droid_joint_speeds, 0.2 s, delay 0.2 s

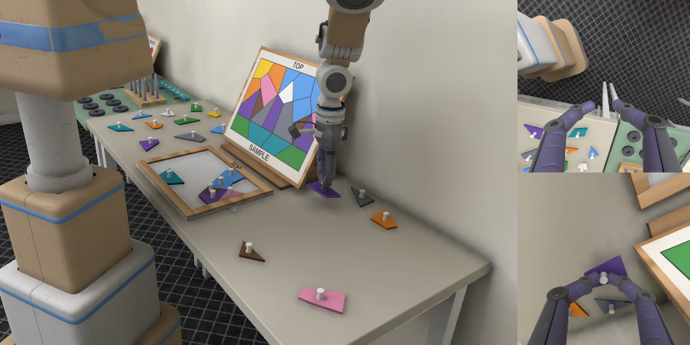R joints 80 65 -121 93 -50 -6 84, 304 -473 61, 0 -1 -100, 84 54 0, 7, tips 0 -13 146, 0 11 146. L joints 104 70 -124 123 -70 -7 35, 270 410 171, 0 0 -100, 26 97 0, 25, tips 0 21 146, 0 -21 146. Torso joints 642. Base. Camera -551 -731 528, 80 39 -45, 45 -89 2

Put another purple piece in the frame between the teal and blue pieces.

[-0.05, -0.05, -0.02, 0.73, -0.14, -0.49, -0.05, 1.00, 0.000, 0.000, 0.000, 0.000, 0.000, 0.000, 0.00, -0.01, 0.00, -0.01, 0.00, 0.00, 0.00, 0.80, 0.000, 0.000, 0.000, 0.000, 0.000, 0.000, 0.000, 0.000, 0.000, 0.00]
